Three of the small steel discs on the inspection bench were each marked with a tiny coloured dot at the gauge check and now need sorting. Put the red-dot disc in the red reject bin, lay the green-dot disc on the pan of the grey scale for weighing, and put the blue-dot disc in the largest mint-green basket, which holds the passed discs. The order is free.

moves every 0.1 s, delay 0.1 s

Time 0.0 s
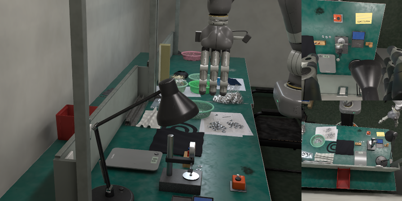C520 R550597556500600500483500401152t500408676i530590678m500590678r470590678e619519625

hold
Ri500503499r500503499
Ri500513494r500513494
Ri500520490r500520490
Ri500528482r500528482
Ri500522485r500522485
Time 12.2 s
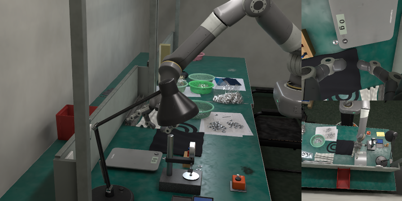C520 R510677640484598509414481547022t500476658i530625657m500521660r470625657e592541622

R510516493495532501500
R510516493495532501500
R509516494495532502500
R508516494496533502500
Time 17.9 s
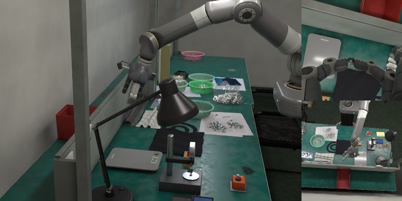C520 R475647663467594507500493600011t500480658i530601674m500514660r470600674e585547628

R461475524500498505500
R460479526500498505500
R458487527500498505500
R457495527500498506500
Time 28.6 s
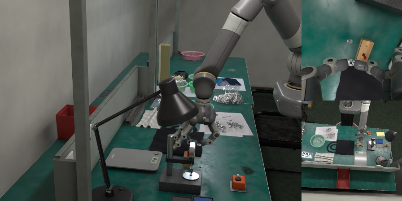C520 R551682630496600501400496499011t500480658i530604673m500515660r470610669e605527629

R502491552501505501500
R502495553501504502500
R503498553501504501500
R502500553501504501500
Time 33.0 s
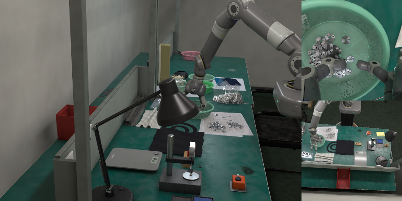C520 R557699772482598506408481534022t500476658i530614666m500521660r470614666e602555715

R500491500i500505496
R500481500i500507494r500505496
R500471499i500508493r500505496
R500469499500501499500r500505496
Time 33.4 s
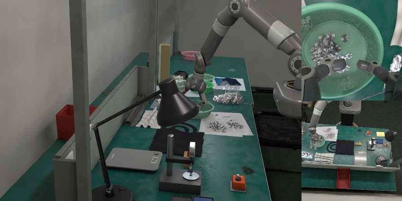C520 R557693772481598506408480534023t500476658i530620661m500522660r470616664e603552713

R500476499499503499500r500505496
R499485493498507499500r500505495
R499489485497512499500r500504496
R497491473497515499500r500504496
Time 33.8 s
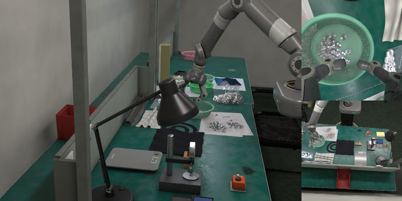C520 R557683768483598506412482545023t500476658i530625657m500522660r470620661e603544705

R496494465497517499500
R496498458496517499500
R497500454496517499500
R497502451497518499500
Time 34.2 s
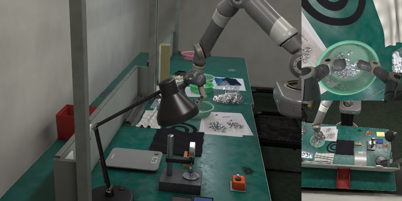C520 R555682751485599505427486567023t500476658i530625657m500522660r470621660e599538693

R496503448497518499500
R497504447497517498500r500505496e488494462
R498505447497516498500e489495462
R498505446497516499500e492495463
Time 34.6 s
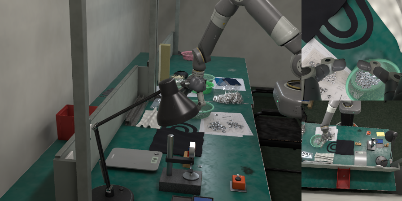C520 R554683727488599504448490585023t500476658i530625657m500522660r470624658e595535677

R499505447497516499500r500501499
R500504447497516499500
R500504446498516498500
R501503446498516498500
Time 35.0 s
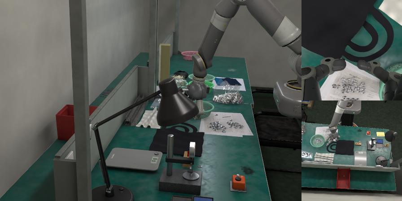C520 R553685706490599503468494595023t500476658i530625657m500522660r470625657e593533665

R501503446498516499500
R503502447498515499500
R504501447498515498500
R503499447498516498500
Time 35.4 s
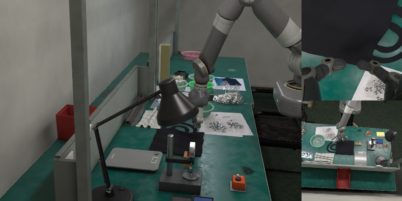C520 R554686683493600503493497600023t500476658i530625657m500522660r470625657e594532647

R504498446498516499500
R505498446498516499500
R504499447498516498500
R502500447499516498500
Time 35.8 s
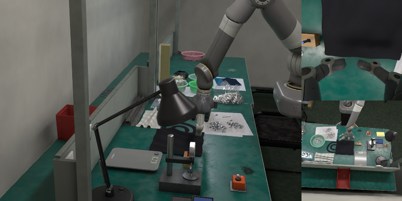C520 R556685656496600502521499598023t500476658i530625657m500522660r470625657e601532623

R500502447499516499500
R499505447498516499500
R497509448498517498500
R495512451499517498500e511522461
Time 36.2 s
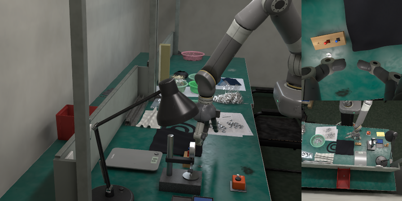C520 R555687632498600501546500589023t500476658i530625657m500522660r470625657e607538605

R495514458499516499500e508523466
R496513470499513499500
R497509485499509499500
R498505495499505500500
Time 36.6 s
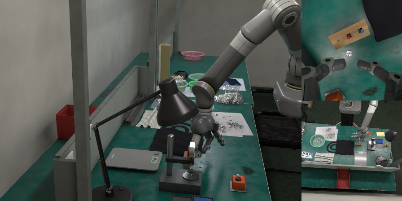C520 R553693618500600501563499578023t500476658i530625657m500522660r470625657e609546593

hold
hold
hold
R500500500
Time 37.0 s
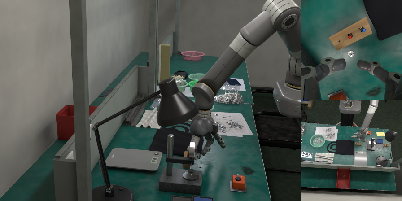C520 R553693618500600500564500577023t500476658i530625657m500522660r470625657e609547593

R500503500
R500510500
R499517499
R500523500
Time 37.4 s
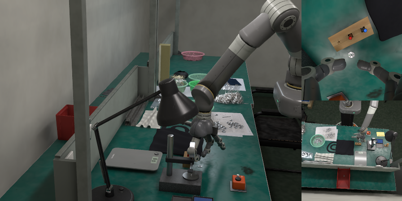C520 R553698618500600500564500577023t500476658i530625657m500522660r470625657e607549593

R500522500
R500516500
R500509500
R501504500
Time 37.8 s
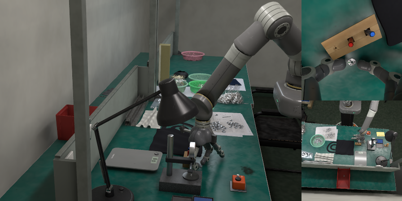C520 R553705618500600500564500577022t500476657i530625657m500522659r470625657e602554592

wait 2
Rt500504501m500496501
hold
Rt500504501m500496501
Rt500504500m500496500
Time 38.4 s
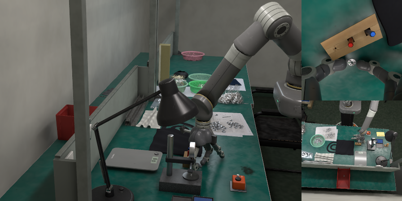C520 R553705618500600500564500577017t500478658i530625657m500519660r470625657e602554592

Rm500495500
Rt500503500
Rt500503501m500496501
Rt500500499i500499501m500499500r500499501
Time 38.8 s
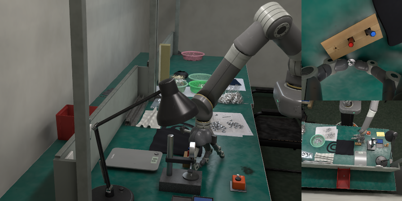C520 R553705618500600500564500577012t500481658i530625657m500516660r470625657e602554592

Rt500501499i500495504m500496498r500495504
Rt500501498i500493506r500493506
R500500500t500503499i500493506m500495498r500493506
R500497500i500492506r500492506
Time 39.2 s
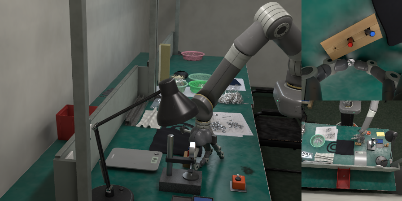C520 R553705618500600500564500577012t500480657i530621660m500515659r470621660e602554592

R500493500
R500490500i500492506r500492506
R500489500i500492505r500492505
R500487500i500492505r500492505
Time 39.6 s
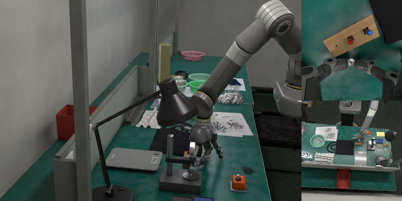C520 R553701618500600500564500577011t500480658i530611667m500515660r470611667e605551593

R500488500i500493504r500493504
Ri500493504r500493504
Ri500494503r500494503
hold
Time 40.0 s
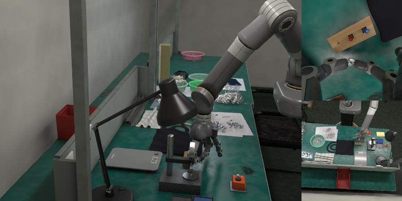C520 R553698618500600500564500577011t500480658i530603672m500515660r470603672e606549593

hold
R499494501500498500500
R495486501500495500500
R487476501500491500500
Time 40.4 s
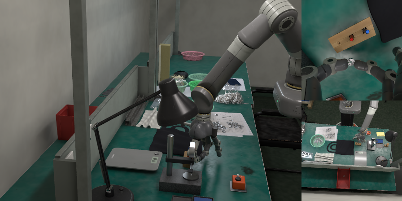C520 R552696618500600500562500578011t500480658i530600673m500515660r470600673e607549593

R477469502500488500500
R467470504500487499500
R460477507500487499500
R453487509500487500500
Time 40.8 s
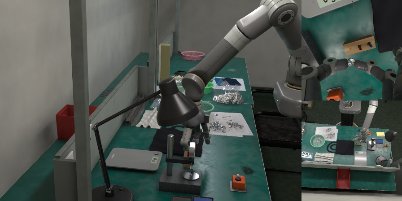C520 R538683620500600500545500589011t500480658i530600673m500515660r470600673e605544598

R450496510500487500500
R449503510500488500500
R449507509500488501500
R449509508500487501500
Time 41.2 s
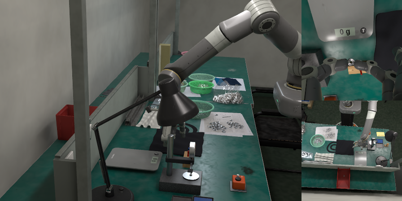C520 R519682624501600501529499596011t500480658i530600673m500515660r470600673e595551603

R449510508500486501500
R449511508499486501500
R450513507499485501500
R454516506500485501500
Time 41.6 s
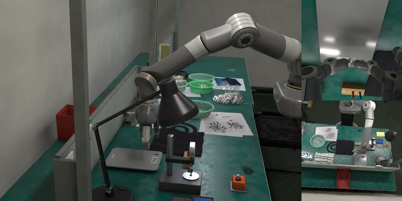C520 R493688628501600501504499600011t500480658i530600673m500515660r470600673e578570614

R460518504499485501500
R474519502499488501500
R488519502499492502500
R496515500499496502500
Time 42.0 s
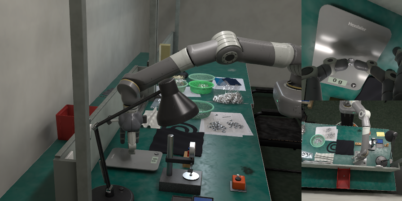C520 R482695629502600501487499599011t500480658i530600673m500515660r470600673e571583621

R499511499m500497499
R500507499t500501500m500499500
R500503499t500499500m500501500
Rt500497500m500502500
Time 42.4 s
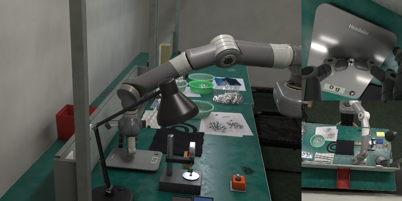C520 R481699629500600500485500599011t500480658i530600673m500515660r470600673e569587622

Rt500496500m500504500
R500500500t500496500i500510494m500506500r500510494
Ri500515491r500515491
Ri500515490r500515490
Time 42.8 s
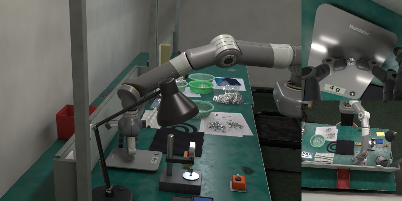C520 R481699629500600500485500599021t500477658i530608669m500520660r470608669e569587622

R500497501i500512491r500512491
R500492500i500510493r500510493
R501484500t500493500i500508494m500507500e504491495
R504476501t500486502m500515503r500505496
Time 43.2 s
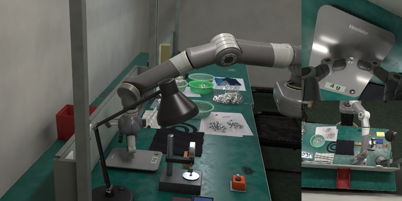C520 R481697629500600500485500599022t500476658i530622659m500522660r470622659e570586622

R510470502t500483508i500501499m500518509
R520465504t500486509i500504497
R529465504r500504497
R532469504i500502498
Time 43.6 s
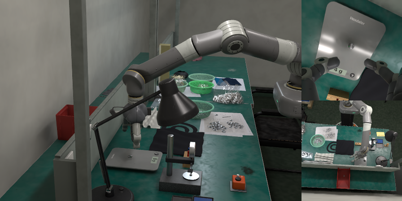C520 R487683630499600500485500599057t500459665i530623658m500540668r470622660e574573619

R527477504t500496502r500503497
R519485503t500499500r500501499
R511493502
Rt500502498
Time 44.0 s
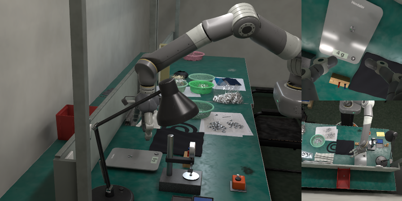C520 R498674632499600500485500599062t500456668i530624657m500541669r470625656e583556616

R501500500
hold
hold
hold
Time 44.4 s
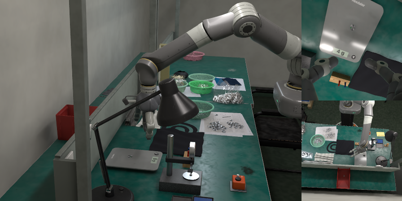C520 R498674632500600500485500599060t500457667i530624657m500541669r470625657e583557616

hold
hold
hold
hold
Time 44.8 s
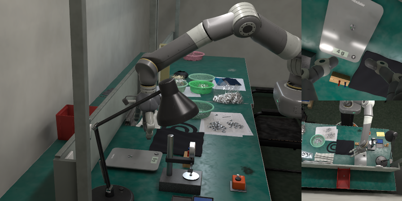C520 R498674632500600500485500599060t500458666i530624657m500541669r470625657e583557616

hold
hold
hold
hold
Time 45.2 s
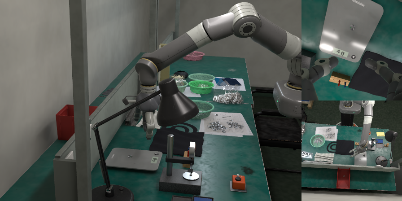C520 R498674632500600500485500599060t500458666i530624657m500541669r470625657e583557616

done
